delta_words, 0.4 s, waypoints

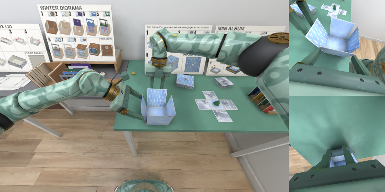R 62 344 351, -1 97 -25, 100 0 -2, 36. L -17 345 244, 76 65 -1, -1 0 -100, 96. Base. Head 0 49. Camera 1261, 0 75 66, 100 0 0

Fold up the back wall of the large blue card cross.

R up 11 near 67 tipaway 3 tipright 1 L right 0 tipaway 0 close 11 B500500500 E499500
